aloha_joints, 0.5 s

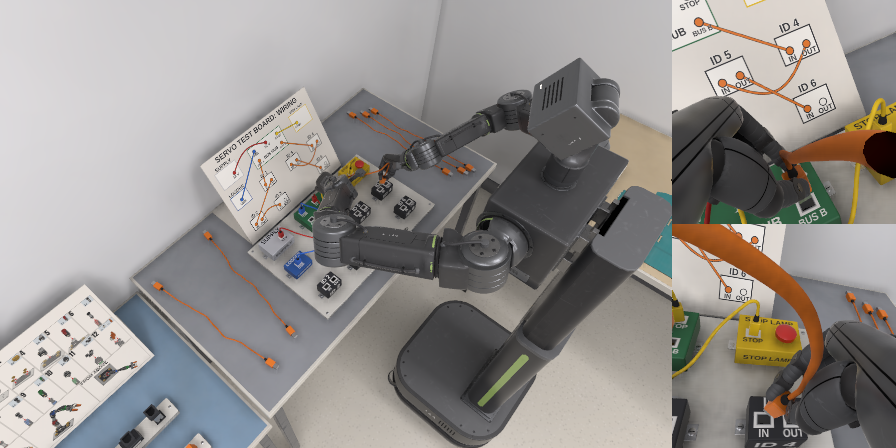R joints 52 37 -82 110 18 -72 114, 509 -69 886, 12 38 -92, 90 -42 -6, 0, tips -2 38 100, 17 42 104, 6 38 53, -8 36 47, -18 35 43. L joints 78 27 -114 82 31 -28 106, 606 47 874, 4 -41 -91, -100 1 -4, 2, tips 15 -28 104, 13 -47 105, 5 -37 53, -8 -36 47, -18 -35 43. Torso joints 789. Base. Camera -21 725 2067, 37 -40 -84, -75 -66 -2
[1.367, 0.479, -1.998, 1.428, 0.536, -0.487, 1.855, 0.03, 0.015, -0.028, 0.104, 0.013, -0.047, 0.105, 0.005, -0.037, 0.053, -0.008, -0.036, 0.047, -0.018, -0.035, 0.043, 0.909, 0.649, -1.439, 1.914, 0.307, -1.252, 1.982, 0.00, -0.002, 0.038, 0.100, 0.017, 0.042, 0.104, 0.006, 0.038, 0.053, -0.008, 0.036, 0.047, -0.018, 0.035, 0.043, 0.789, 0.000, 0.000, 0.000]

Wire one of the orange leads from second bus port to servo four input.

[1.309, 0.465, -1.981, 1.381, 0.467, -0.463, 1.849, 0.00, 0.014, -0.048, 0.097, 0.017, -0.029, 0.097, 0.005, -0.037, 0.054, -0.008, -0.036, 0.047, -0.018, -0.035, 0.043, 0.909, 0.649, -1.439, 1.912, 0.308, -1.251, 1.982, 0.00, 0.013, 0.053, 0.096, 0.017, 0.029, 0.097, 0.006, 0.037, 0.053, -0.008, 0.035, 0.047, -0.018, 0.035, 0.043, 0.789, 0.000, 0.000, 0.000]
